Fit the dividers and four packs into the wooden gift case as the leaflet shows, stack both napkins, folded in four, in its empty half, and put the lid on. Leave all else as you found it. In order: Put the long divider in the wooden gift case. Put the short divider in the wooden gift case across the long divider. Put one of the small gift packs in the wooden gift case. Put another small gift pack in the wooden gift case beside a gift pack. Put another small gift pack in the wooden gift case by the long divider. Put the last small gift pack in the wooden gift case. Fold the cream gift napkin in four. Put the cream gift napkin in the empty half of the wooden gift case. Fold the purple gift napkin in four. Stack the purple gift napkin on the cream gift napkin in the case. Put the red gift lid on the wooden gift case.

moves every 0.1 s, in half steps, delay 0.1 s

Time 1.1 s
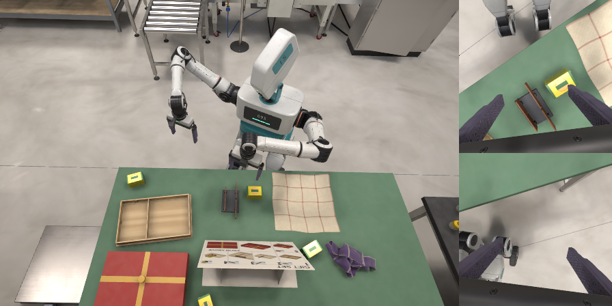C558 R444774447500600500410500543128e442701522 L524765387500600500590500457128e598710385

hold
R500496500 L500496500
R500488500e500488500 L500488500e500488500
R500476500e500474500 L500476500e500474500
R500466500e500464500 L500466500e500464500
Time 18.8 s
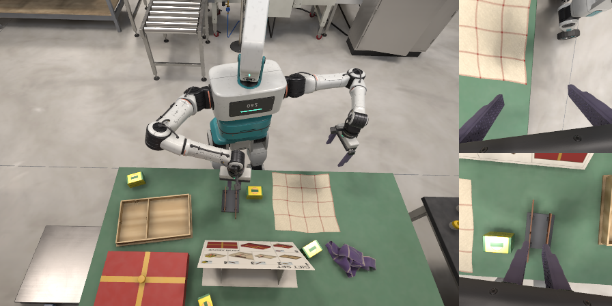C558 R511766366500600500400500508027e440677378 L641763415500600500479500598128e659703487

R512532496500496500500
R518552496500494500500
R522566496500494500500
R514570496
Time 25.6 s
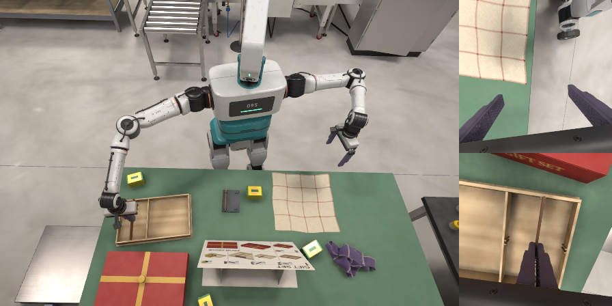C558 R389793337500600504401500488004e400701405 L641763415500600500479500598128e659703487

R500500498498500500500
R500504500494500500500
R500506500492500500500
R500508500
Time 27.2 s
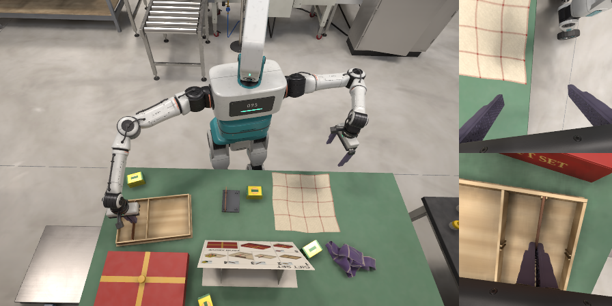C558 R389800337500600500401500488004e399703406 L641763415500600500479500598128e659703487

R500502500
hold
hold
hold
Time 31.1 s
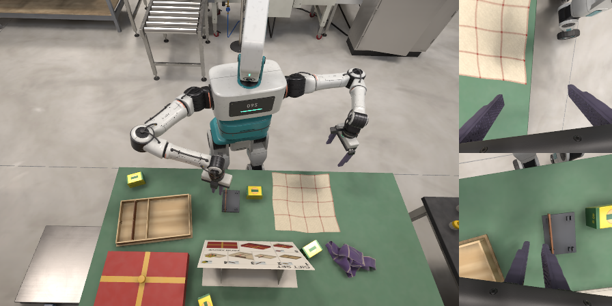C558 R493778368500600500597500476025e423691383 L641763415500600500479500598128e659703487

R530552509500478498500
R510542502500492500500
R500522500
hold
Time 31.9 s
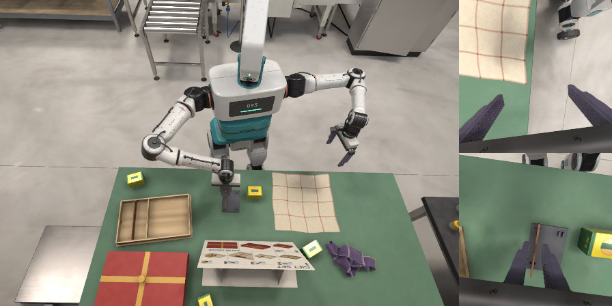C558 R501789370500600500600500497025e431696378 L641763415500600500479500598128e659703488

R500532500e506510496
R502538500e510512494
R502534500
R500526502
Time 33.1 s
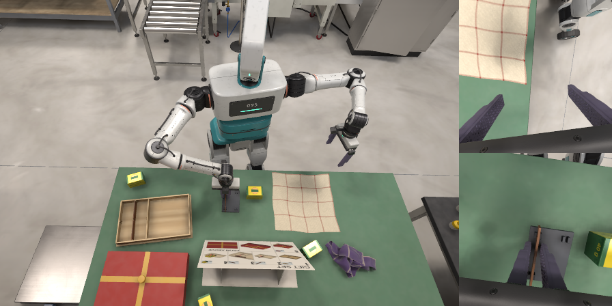C558 R501799370500600500600500496008e432701377 L641763415500600500479500598128e659703488

hold
hold
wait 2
R500476500
R498450498500502500500
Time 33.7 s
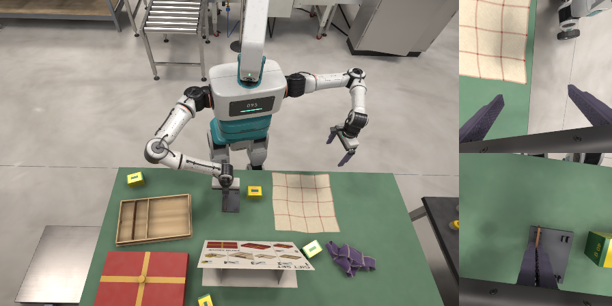C558 R501798370500600500600500496003e433701376 L641763415500600500479500598128e659703488

R484426492500506500500
R466418481500514500500
R435444465500526502500e441472537
R403478450500538502500e431486549
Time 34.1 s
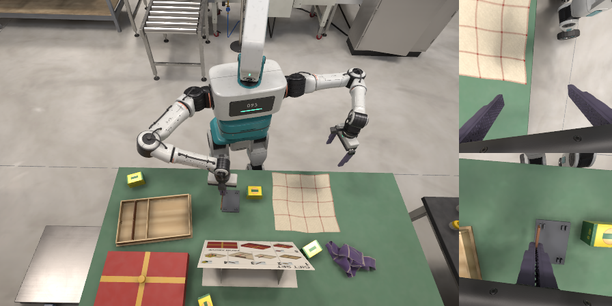C558 R496783367501600499599499488003e426694380 L641763415500600500479500598128e659703488

R387496446500544502500
R383500450498546502500
R381502458498546502500
R381502462498546502500
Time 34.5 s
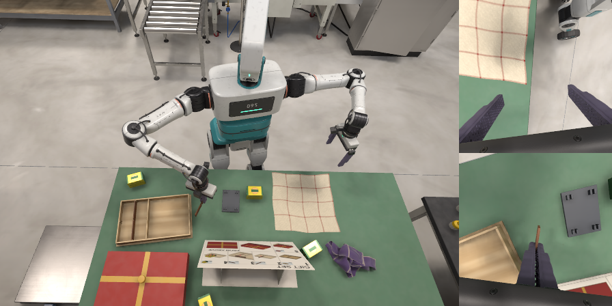C558 R471781356500600499590500456003e411694392 L641763415500600500479500598128e659703488

R379502465498546504500e455510555
R377500469498546504500e461504555
R377500473498544502500
R378500475498544502500
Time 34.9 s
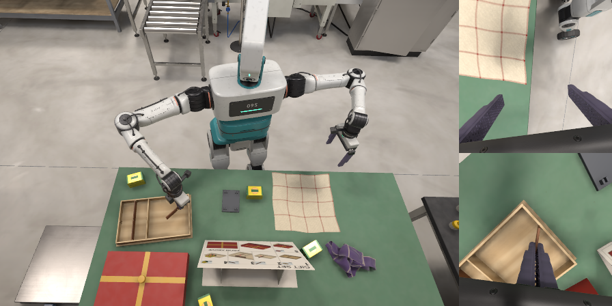C558 R444782349498600498569500428003e400696405 L641764415500600500479500598128e659703488

R376500475498546504500
R376500475498546504500
R376500475500546504500
R380504476500544504500
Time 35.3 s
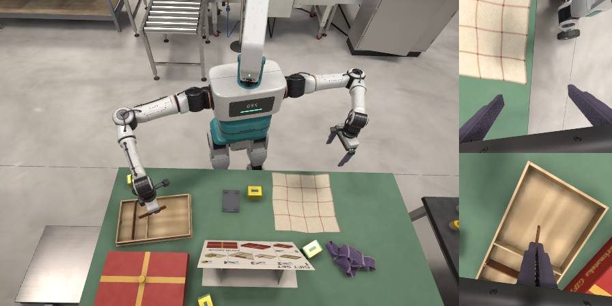C558 R417781343497600498540500408003e395699414 L641763415500600500479500598128e659703488

R392518476498540504500e506496490
R412534478498532504500
R448540485498518504500
R482542494500506502500
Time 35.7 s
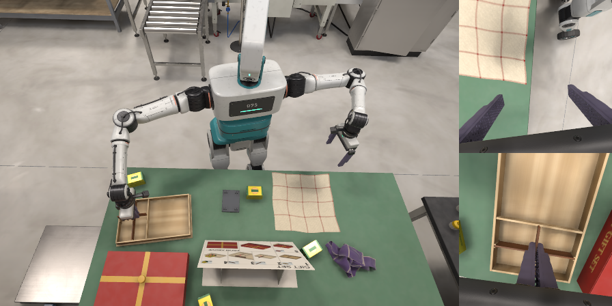C558 R395787339495600500513500401003e396699412 L641763415500600500479500598128e659703488

R498526496
R502508498
hold
hold
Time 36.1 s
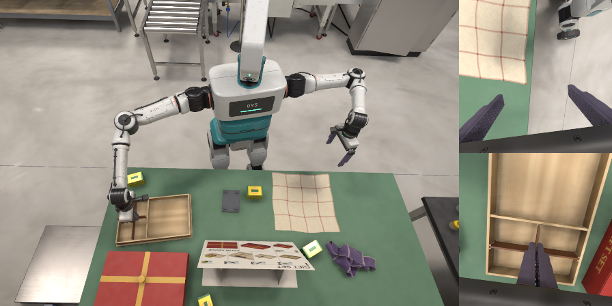C558 R394791338494600500512500401003e397700410 L641763415500600500479500598128e659703488

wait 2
R502498498
R500502498
R500508500
R500512500
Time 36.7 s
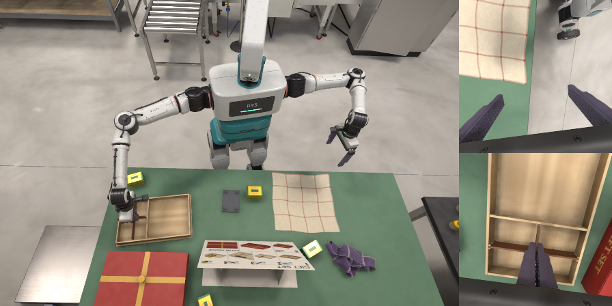C558 R394791338494600500512500401003e397700410 L641763415500600500479500598128e659703488

R500510500
R502506500
R504502500
hold
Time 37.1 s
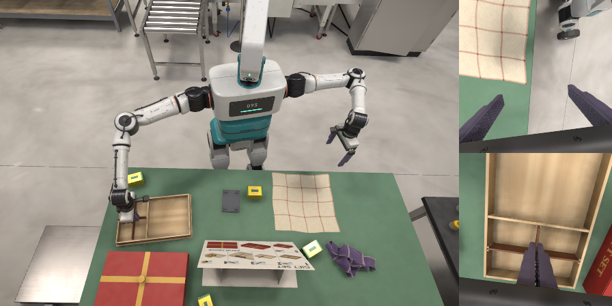C558 R394793338494600500512500401003e397701409 L641763415500600500479500598128e659703488

R502502500500500496500
R502504500500500492500
R502506500500500490500
R500508500
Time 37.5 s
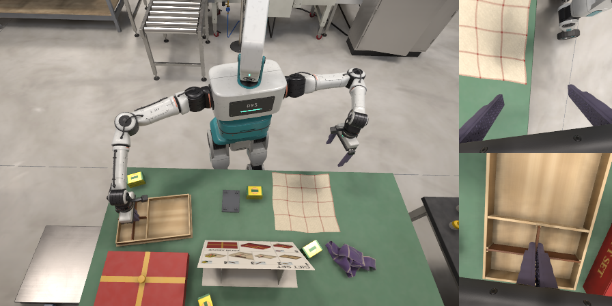C558 R394794338498600500512500401003e397701409 L641763415500600500479500598128e659703487

R500510500
R500512500500500500500
R500512500
R500512500
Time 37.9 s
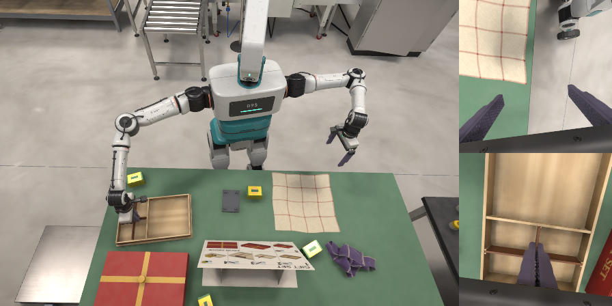C558 R394796338500600500512500401003e397702409 L641763415500600500479500598128e659703488

R500512500
R500510500
R500510500
R500512500
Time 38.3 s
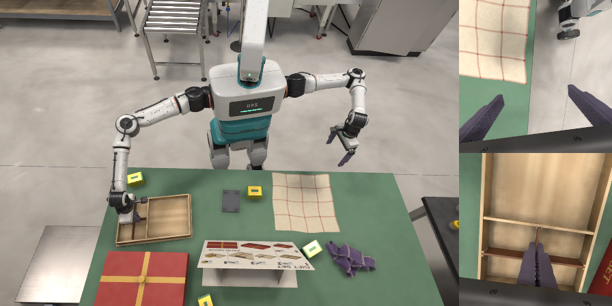C558 R394798338500600500512500401003e398702408 L641763415500600500479500598128e659703488

R500512500
R500510500
R500508500
hold
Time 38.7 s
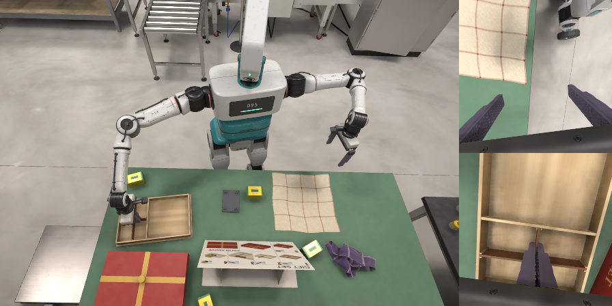C558 R394800338500600499512499401003e398703407 L641763415500600500479500598128e659703488

R500502500
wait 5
R500502500500500500515
hold
hold
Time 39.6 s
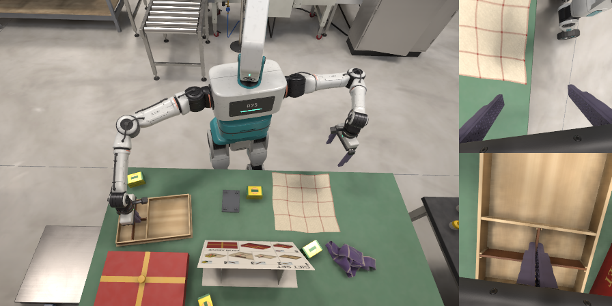C558 R394800338500600500512500401003e398703407 L641763415500600500479500598128e659703488

hold
hold
hold
R500498500
R500482500
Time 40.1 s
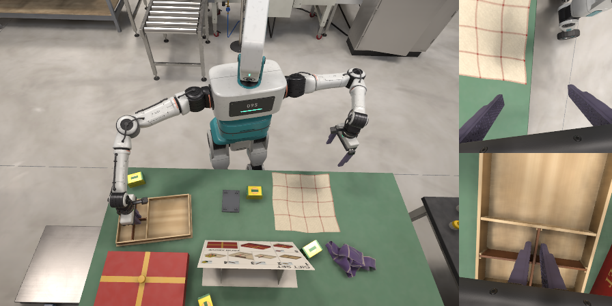C558 R394800338500600500512500401018e398703407 L641763415500600500479500598128e659703488

R500460500
R500434500
R502412500500500500506
R524410504
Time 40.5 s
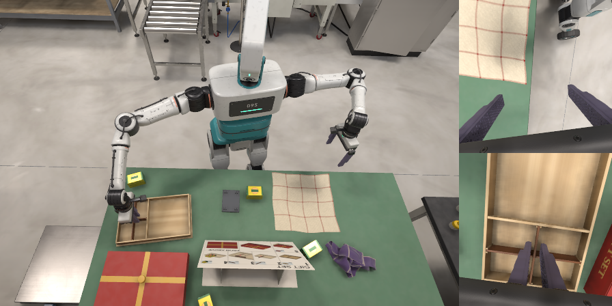C558 R394792338500600499512499401018e397701410 L641763415500600500479500598128e659703488

R554420511502500500517
R584450518502502500500
R606484524502504500516
R616500524
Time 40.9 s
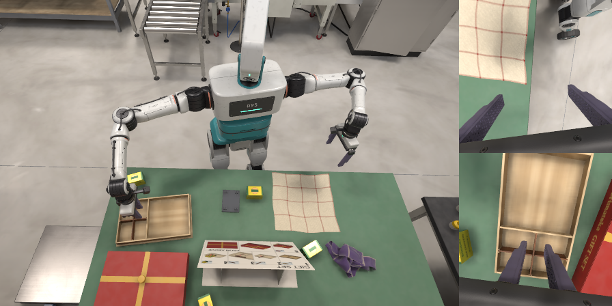C558 R405775340500600499511499401035e394699415 L641763415500600500479500598128e659703487

R620502522502502498510e510488484
R620502522
R620500522500504498510
R620502522
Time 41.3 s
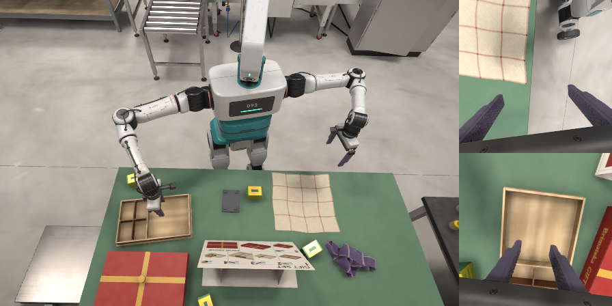C558 R431775345499600499509500400056e396697411 L641763415500600500479500598128e659703487

R620500520502502498508
R620500520502502498500e541482443
R620500522500502498503e545480443
R620500522500504498500e555484439
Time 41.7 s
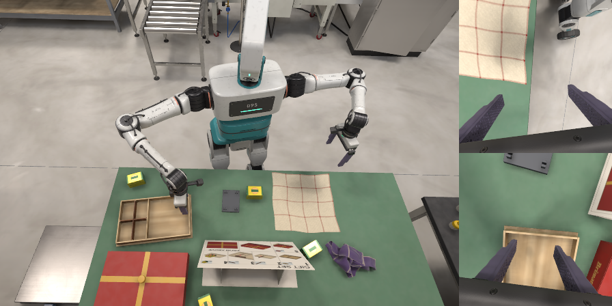C558 R457775350499600500507500400074e403695400 L641763415500600500479500598128e659703487

R618502524e561488439
R618500524500502498500e567490441
R617498528500502498500e579490442
R615500530502504498500e585490446
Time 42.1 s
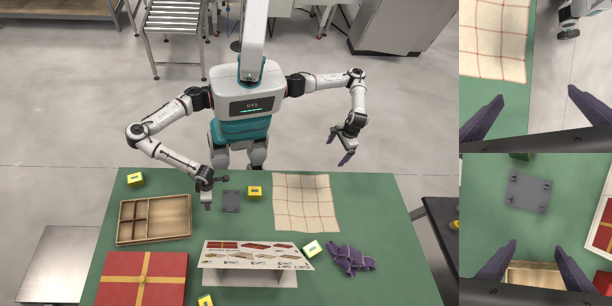C558 R484775355499600500504500400077e417692387 L641763415500600500479500598128e659703487

R615500532
R613500536500502498500
R613500538
R611500542500502498500e603496472
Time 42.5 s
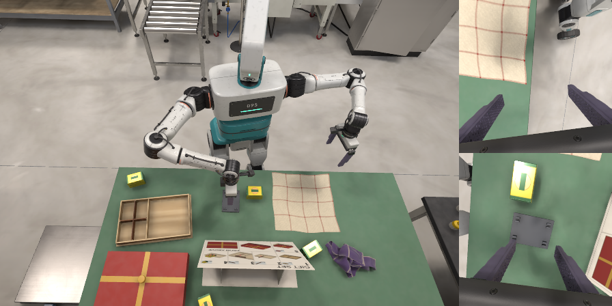C558 R509775363500600500502500400077e437690375 L641763415500600500479500598128e659703487

R609500544500504498500
R595516542
R577538536500502498500
R548546521
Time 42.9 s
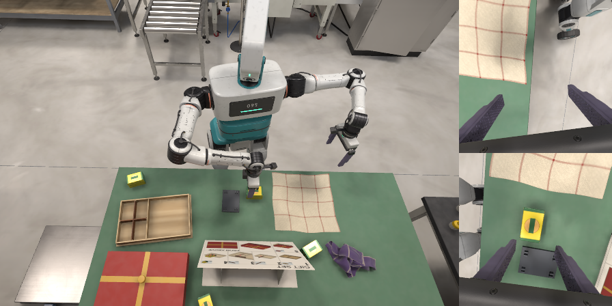C558 R533776372500600500500500400077e460691370 L641763415500600500479500598128e659703487

R518542506
R502528500
hold
hold
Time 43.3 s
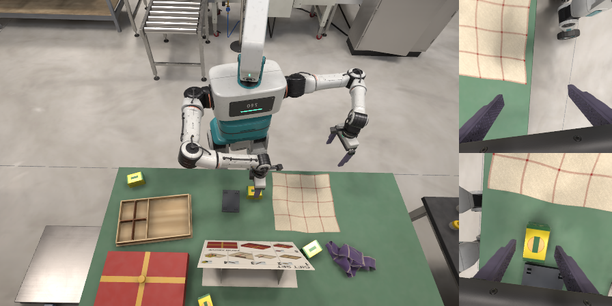C558 R539785375500600500499500400077e467696370 L641763415500600500479500598128e659703487

hold
R500516500
R500534500e510510500
R500540500e512512500
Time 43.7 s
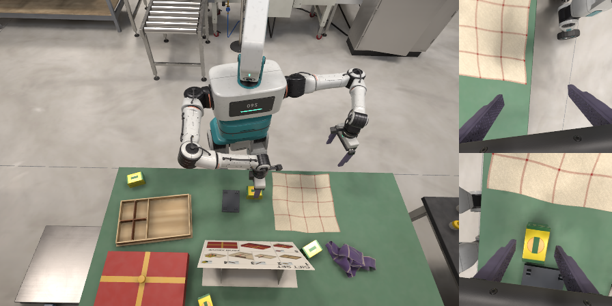C558 R539786375500600500499500400077e467697370 L641763415500600500479500598128e659703488

R498534500e506520498
R498526500e504518500 Le500492500
R500518500
R500508500
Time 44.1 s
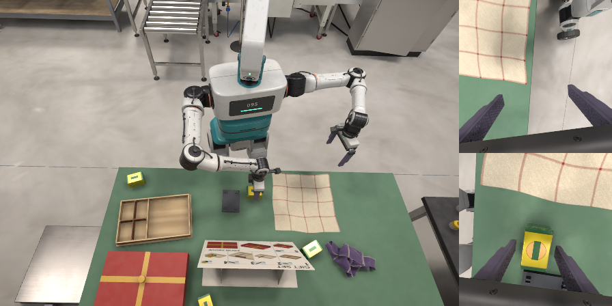C558 R539794375500600500499500400077e468700369 L641763415500600500479500598128e659702488

R502500500
R500500500500500500467
hold
hold
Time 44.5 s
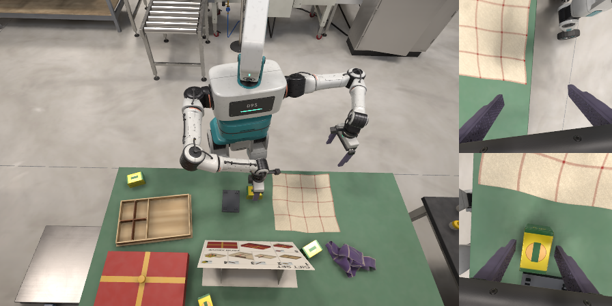C558 R539795375500600500499500400077e468701369 L641763415500600500479500598128e659703488

hold
hold
hold
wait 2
R500478500
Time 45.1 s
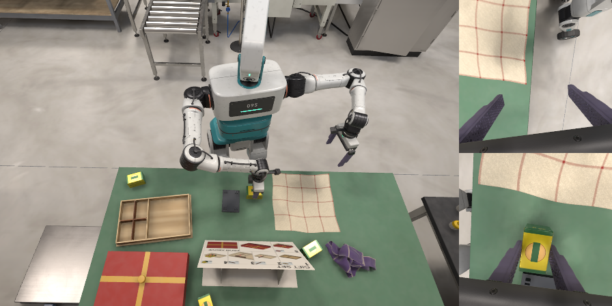C558 R539795375500600500499500400051e468701369 L641763415500600500479500598128e659703488

R500450500
R498422500
R494404498500502502500
R466410487500510502500e460444507
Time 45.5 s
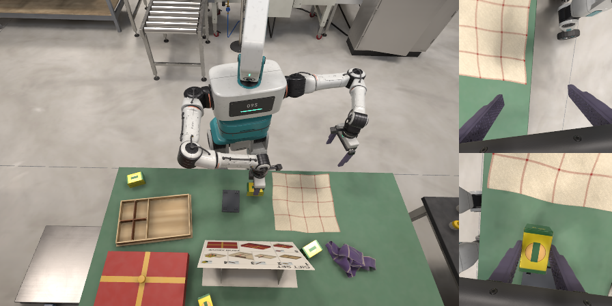C558 R539782375501600500499500400051e466696370 L641763415500600500479500598128e659703488

R435432475500520500500
R407464464502528500500
R389488458502534502500
R383500458500536502500e393500528
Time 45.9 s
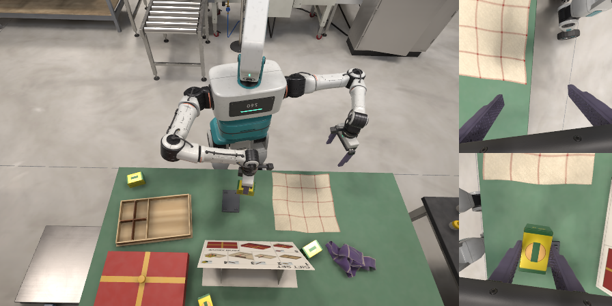C558 R523770369501600500482500402051e452687372 L641763415500600500479500598128e659703488

R381502460500534500500e395500538
R381500464500534500500e399504546
R379500467500536502500e405510552
R379500469500536502500e415510556
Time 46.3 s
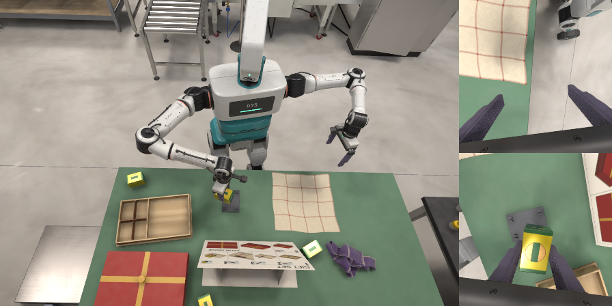C558 R496770360501600500456500410051e427688380 L641764415500600500479500598128e659703488

R379502473500536502500e419512562
R378500475500536502500e431514563
R376500479500536502500e435518567
R376500481500536502500e443518567
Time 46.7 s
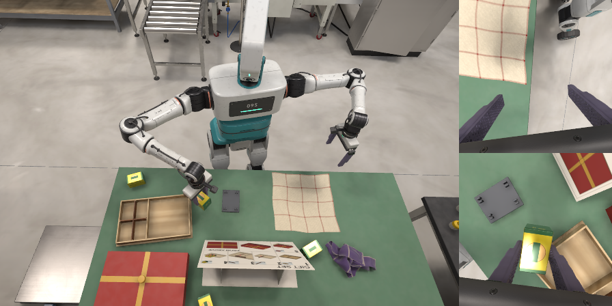C558 R469770354501600500433501426051e409691394 L641763415500600500479500598128e659703488

R376500483500536502500
R376500487500536502500
R376500491500536502500
R374500495500534502500
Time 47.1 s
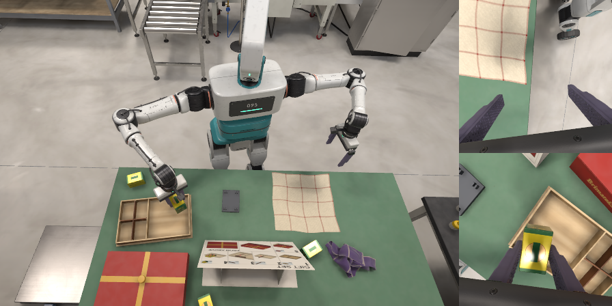C558 R441770351501600500415501447051e397696410 L641763415500600500479500598128e659703488

R374500497500534502500
R376500499500536502500
R378502501500536502500
R388514504500532502500
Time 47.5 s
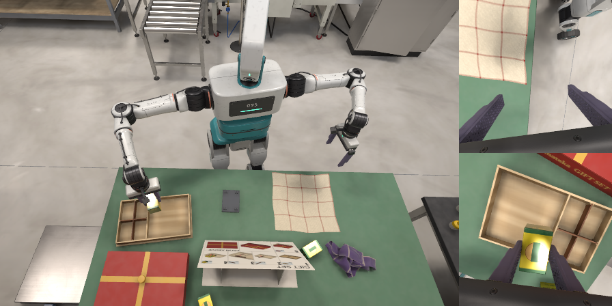C558 R413770351501600500404501472051e392700422 L641763415500600500479500598128e659703488

R406530506500526502500
R444538503500516502500
R480540500
R498524500
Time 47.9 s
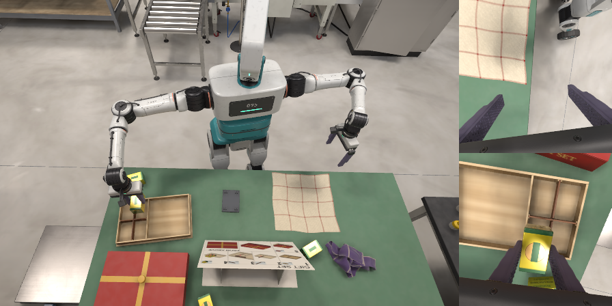C558 R397777352500600500401500488051e390701426 L640763415500600500479500598128e659703488

R502508500
hold
hold
R502514500498500498500
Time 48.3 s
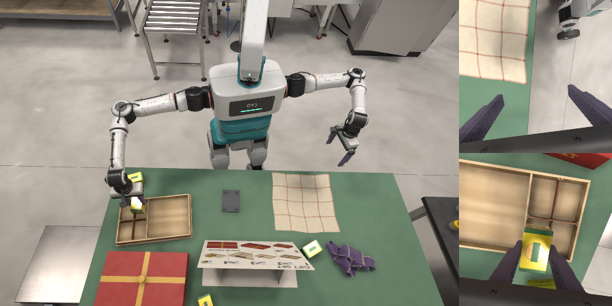C558 R397779352500600500401500488051e390702426 L641763415500600500479500598128e659703488

R502532500
R500546500498500498500
R500550500
R500540500
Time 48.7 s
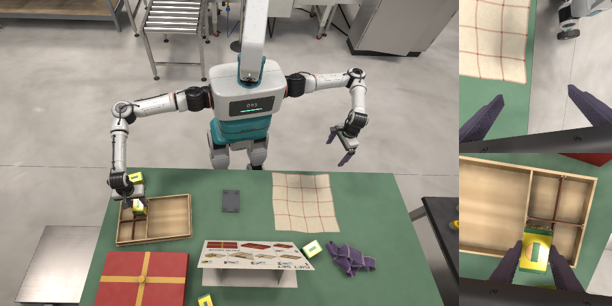C558 R397787352501600499401501488051e390702426 L641763415500600500479500598128e659703488

R500528500
R500520500
R500514500
R500506500
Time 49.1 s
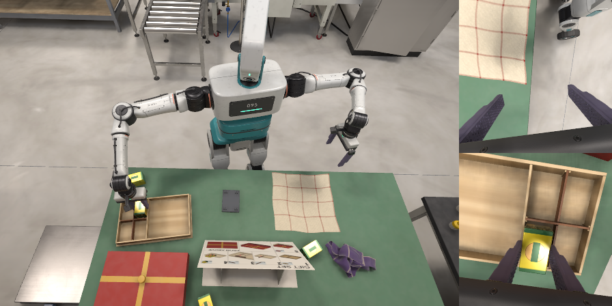C558 R397793352501600499401501488051e391702424 L641763415500600500479500598128e659703488

hold
hold
R500500500500500500510
R500500500500500500507
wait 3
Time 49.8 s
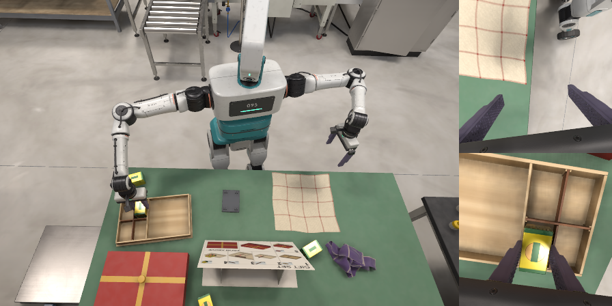C558 R397793352501600499401501488057e391702424 L641763415500600500479500598128e659703488

hold
R500488500 L508500510500494500494
R500466500 L521500526500486500500
R502438502 L539502551500474500482
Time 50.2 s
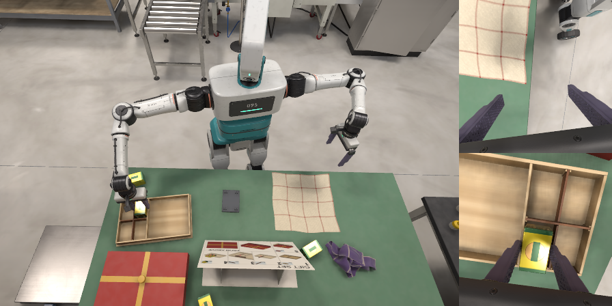C558 R397792352501600499401501488058e391702424 L641763416500600500477500597128e659703489

R504414504500496500500 L557504573500462500500
R516414508500480500500 L568502589500452500470
R534436519502456502500 L574504596500448500500
R547460525502440502500 L574504598502448500489e452508583
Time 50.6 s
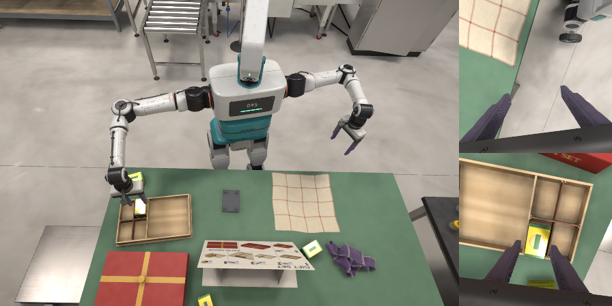C558 R398776353501600498402501481058e390702429 L653764430500600499452501588097e653710505

R553478527502434500500 L576504600502448500500e452484575
R555486529502432500500 L576502600502448498494e455474565
R555488529502430500500 L576502598502448498500e459488551
R555488529502430500500 L578502598502448500500e467502535
